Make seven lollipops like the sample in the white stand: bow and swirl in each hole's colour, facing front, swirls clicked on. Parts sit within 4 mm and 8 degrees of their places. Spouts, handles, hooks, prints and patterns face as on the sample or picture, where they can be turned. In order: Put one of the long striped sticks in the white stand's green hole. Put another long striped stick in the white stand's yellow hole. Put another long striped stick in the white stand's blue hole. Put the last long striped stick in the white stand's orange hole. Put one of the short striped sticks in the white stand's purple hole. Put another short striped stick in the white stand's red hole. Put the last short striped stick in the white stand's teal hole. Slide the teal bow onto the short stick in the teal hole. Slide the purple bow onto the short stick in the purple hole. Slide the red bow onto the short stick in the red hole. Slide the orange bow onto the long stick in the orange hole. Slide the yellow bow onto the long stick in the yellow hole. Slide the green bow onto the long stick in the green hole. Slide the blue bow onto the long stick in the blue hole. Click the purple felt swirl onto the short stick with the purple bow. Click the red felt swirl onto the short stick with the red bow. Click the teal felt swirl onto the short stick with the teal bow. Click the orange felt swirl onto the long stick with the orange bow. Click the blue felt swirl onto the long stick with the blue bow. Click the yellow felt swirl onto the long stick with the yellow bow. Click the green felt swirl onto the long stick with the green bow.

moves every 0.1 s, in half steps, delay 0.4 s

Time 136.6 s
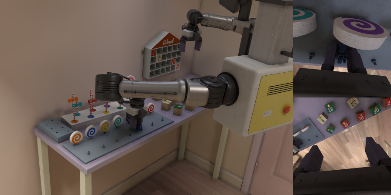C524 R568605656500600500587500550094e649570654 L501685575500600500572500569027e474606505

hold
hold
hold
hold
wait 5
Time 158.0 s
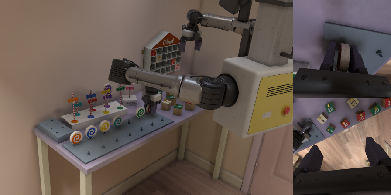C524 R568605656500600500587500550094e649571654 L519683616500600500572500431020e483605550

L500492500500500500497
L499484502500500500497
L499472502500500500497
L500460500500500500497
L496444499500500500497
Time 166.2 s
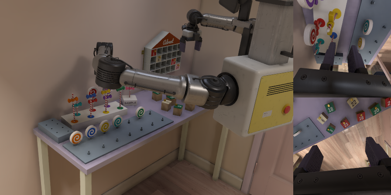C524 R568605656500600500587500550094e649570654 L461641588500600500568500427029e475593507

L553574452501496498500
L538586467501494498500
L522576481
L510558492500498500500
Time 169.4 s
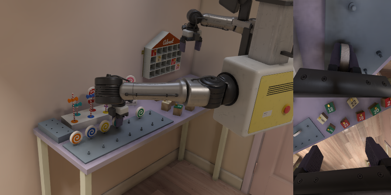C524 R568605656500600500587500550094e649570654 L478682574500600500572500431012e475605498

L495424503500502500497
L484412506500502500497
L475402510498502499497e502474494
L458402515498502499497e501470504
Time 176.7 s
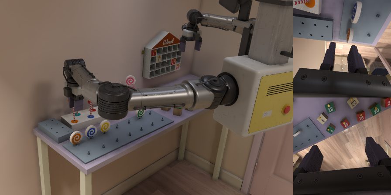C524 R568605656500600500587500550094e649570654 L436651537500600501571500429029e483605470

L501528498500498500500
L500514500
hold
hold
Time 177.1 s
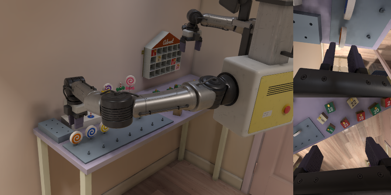C524 R568605656500600500587500550094e649570654 L437665531500600500572500430029e485607466

hold
L500508500
L500518500
L500534500
L499548502
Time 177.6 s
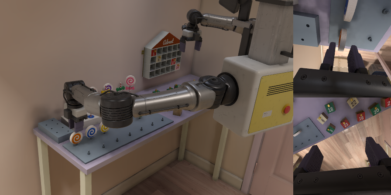C524 R568605656500600500587500550094e649570654 L437667531500600500572500431029e485607466

L500554500
L502550501
L502538501
L500524500
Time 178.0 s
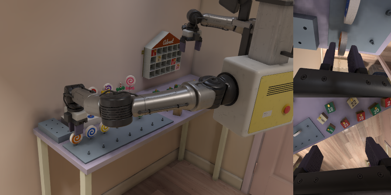C524 R568605656500600500587500550094e649570654 L437674531500600500572500431029e484607467

L498512501
hold
L500500500
L501500498500500500480
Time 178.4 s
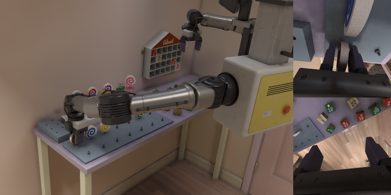C524 R568605656500600500587500550094e649570654 L437682531500600500572500431029e483607470

hold
L500500500
hold
hold
hold
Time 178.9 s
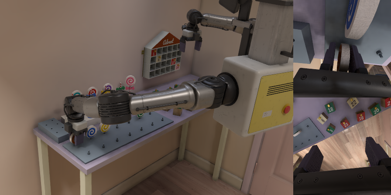C524 R568605656500600500587500550094e649570654 L437683531500600500572500431029e483608470

hold
L500500500500500500497
L500498500500500500497
L500492500500500500497
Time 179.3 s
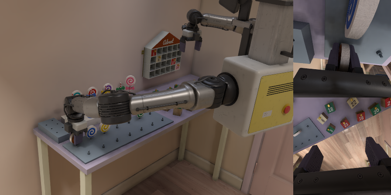C524 R568605656500600500587500550094e649570654 L437683531500600500572500431012e483608470

L500484500500500500497
L500472500500500500497
L499460504500500500497
L495448517500502500497
L492436535498502499497
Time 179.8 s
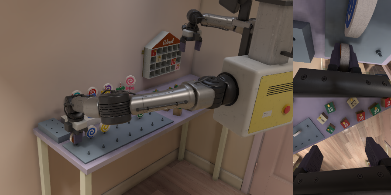C524 R568605656500600500587500550094e649570654 L437681531500600500572500431012e483607469

L488426553499504498497
Re500500500 L484420566501504498497e479476552
L483420570501504498497
L482418574498504499497
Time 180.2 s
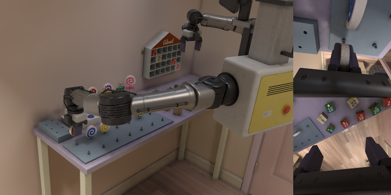C524 R568605656500600500587500550094e649570654 L436670535500600500571500430012e483606470

L482422574498504499497
L481422576501504498497
L482424574501506498497
L482430574499506498497e495458584
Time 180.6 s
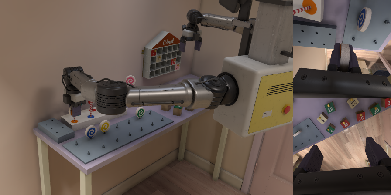C524 R568605656500600500587500550094e649570654 L432653550501600500569499428012e478601483

L484448566498504499497
L488466553500502500497
L494492528500502500497
L498508508500500500497
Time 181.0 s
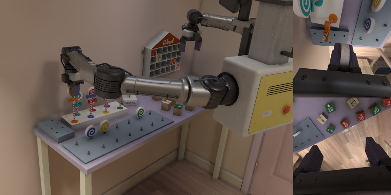C524 R568605656500600500587500550094e649570654 L428636566503600499566497425012e475593500

L500512500500500500497
L500506500500500500505
hold
hold
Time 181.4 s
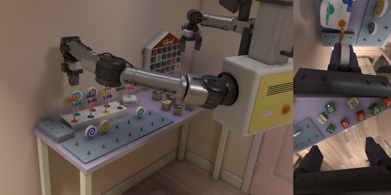C524 R568605656500600500587500550094e649570654 L426633573503600499565497424012e475590509

hold
L493514494
L491528489
L494532490
L499526498
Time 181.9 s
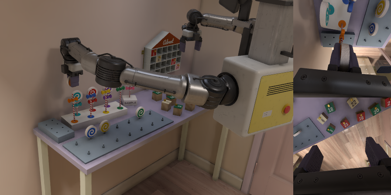C524 R568605656500600500587500550094e649570654 L426634573503600499565497424012e475591509

L500520500
L502516501
L504518499501500502500
L506522500503500505500
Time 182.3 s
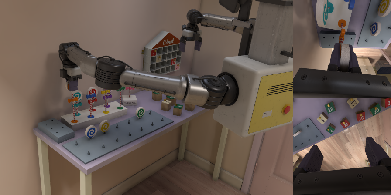C524 R568605656500600500587500550094e649570654 L425640571504600499565497424012e475593508

L507528498503500505500
L507530498501500504500
L505526497
L503524497
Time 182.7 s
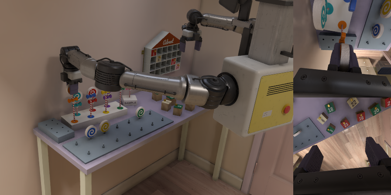C524 R568605656500600500587500550094e649570654 L426644571502600500565499424012e474595506

L503508497
L503492497
L502488499e500492500
Le502488499
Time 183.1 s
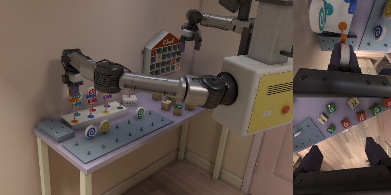C524 R568605656500600500587500550094e649570654 L426645571500600500565500424012e474595505

hold
hold
hold
hold
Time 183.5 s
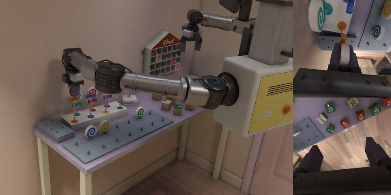C524 R568605656500600500587500550094e649570654 L427644571500600500565500424012e475594505

L498500501500500500509
L495504503502500501509
L497504503502500501509
L498502501502500501509
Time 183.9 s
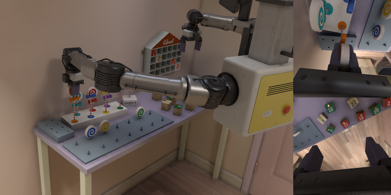C524 R568605656500600500587500550094e649570654 L427644571500600500565500424012e475594505

L498500501501500502509
L499500502501500502509
L499500502501500502509
L498500501502500501510
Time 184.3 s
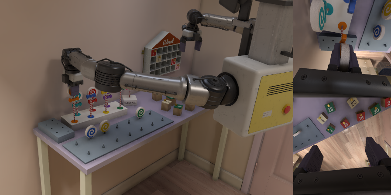C524 R568605656500600500587500550094e649570654 L426644571501600501565500424012e475594505

L498500501502500501504
L500500500500500500515
L500498500
L500492500
L500480500
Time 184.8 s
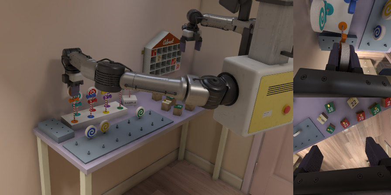C524 R568605656500600500587500550094e649570654 L426644572500600501566501424022e475594505

L500466500
L500448500
L500438500
L500442500
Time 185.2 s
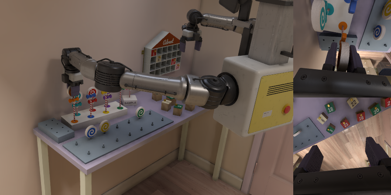C524 R568605656500600500587500550094e649570654 L426643572500600501565500424033e475594505

L503452497500500500497
L518470478500498500496
L537490456500496500500
L551520442500496500500e507518415
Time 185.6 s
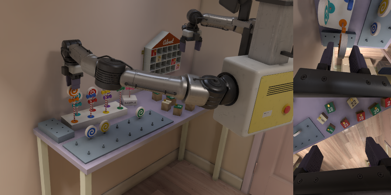C524 R568605656500600500587500550094e649570654 L426632572500600501565501424036e475590506

L559546435498496499497
L559564437499496498500
L556572441501496498500
L550580445500494500500
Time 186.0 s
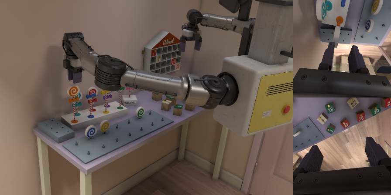C524 R568605656500600500587500550094e649570654 L432627566500600501567501426032e476592494

L542586453
L530592465499496498500
L521592477499496498500
L512578487500496500500
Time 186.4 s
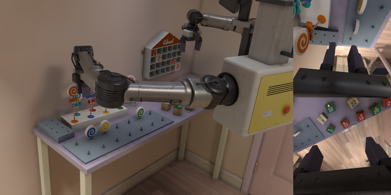C524 R568605656500600500587500550094e649570654 L444641553500600501569501428029e480601477

L506558493
L502534499
L499514502
hold
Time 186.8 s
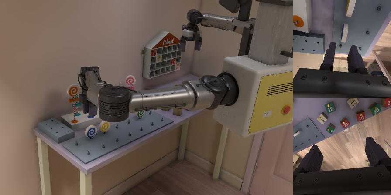C524 R568605656500600500587500550094e649570654 L451660546500600500572500430029e482605471

hold
hold
L500508500
L500518500
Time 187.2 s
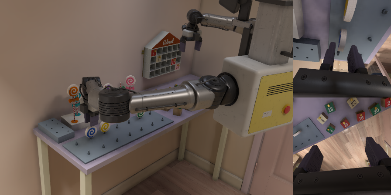C524 R568605656500600500587500550094e649570654 L451667546500600500572500431029e482606471

L500534500
L501548498
L501554498
L500550500
L499538502
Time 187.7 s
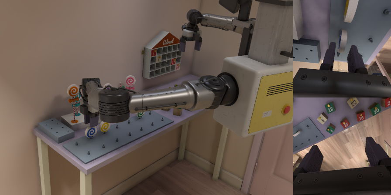C524 R568605656500600500587500550094e649570654 L451669546500600500572500431029e482606472

L500524500
L500512500
hold
hold
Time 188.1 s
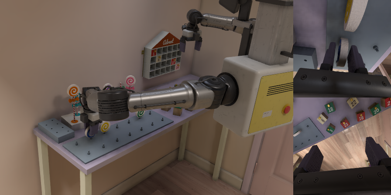C524 R568605656500600500587500550094e649570654 L451680545500600500572500431029e481607475

L500500500500500500480
hold
hold
hold
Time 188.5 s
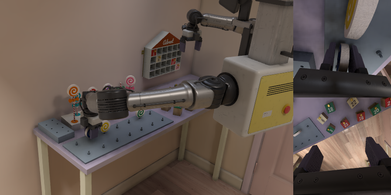C524 R568605656500600500587500550094e649570654 L451683545500600500572500431029e481607475

hold
L500498500500500500497
hold
L500492500500500500497
L500486500500500500497
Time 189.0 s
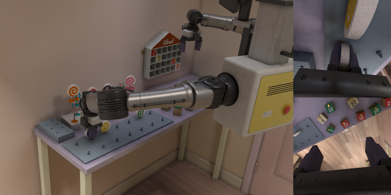C524 R568605656500600500587500550094e649570654 L451683545500600500572500431012e481607475

L500472500500500500497
L499460504500500500497
L497448518500500500497
L497438534500502500505
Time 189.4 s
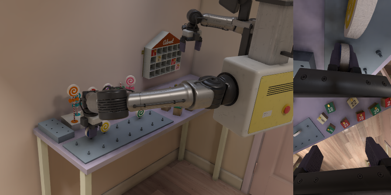C524 R568605656500600500587500550094e649570654 L451682545500600500572500431012e481607475

L494426552500504500500
L493422564500504500500
L492420573500504500500e482470564
L492420573500504500500e484464566
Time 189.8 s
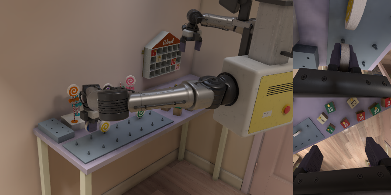C524 R568605656500600500587500550094e649570654 L451672548500600500572500430012e481605475

L490420574500506500500e487462569
L490424574500506500500
L492426575500504500500
L494430573500504500500
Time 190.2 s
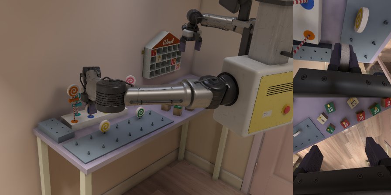C524 R568605656500600500587500550094e649570654 L449655562500600500570500428012e477599487

L494446567499504502500
L494468552499504502500
L496492528
L498508508
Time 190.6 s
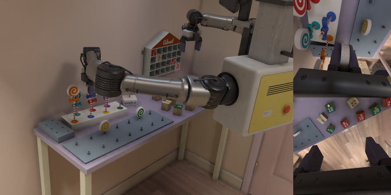C524 R568605656500600500587500550094e649570654 L447638578500600500567500426012e475592503

L500510500
L500506500
hold
hold
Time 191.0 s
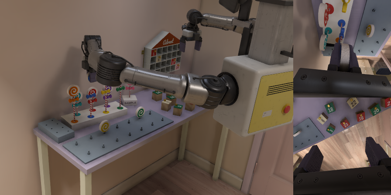C524 R568605656500600500587500550094e649570654 L445633587499600500565500424012e475590511

hold
L493514494
L488528490
L492532492e500504494
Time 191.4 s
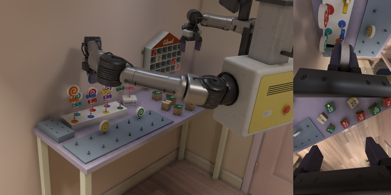C524 R568605656500600500587500550094e649570654 L445634587499600500565500424012e475590511

L499526498
L500518500
L500516500
L500520500
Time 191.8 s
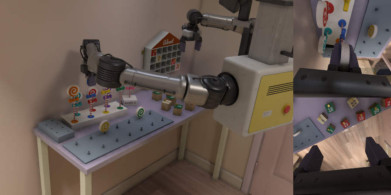C524 R568605656500600500587500550094e649570654 L444638586499600500565500424012e475591510

L500524500501500498500
L500528500
L500530500
L501526498
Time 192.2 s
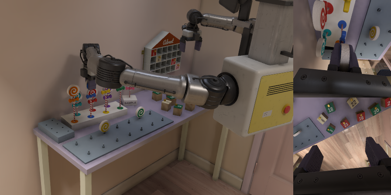C524 R568605656500600500587500550094e649570654 L444643586499600500565500424012e475593510

L503524497
L505508497
L505492497
L502488499
